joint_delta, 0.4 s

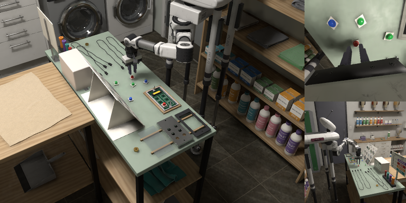R joints -41 106 90 136 78 79 17, 528 -157 58, -1 0 -100, 93 -37 -1, 23. Torso joints 625. Base. Camera 1744 911 1287, -59 -44 -68, -61 79 2

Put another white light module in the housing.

R504496507499508495497500 B500500500
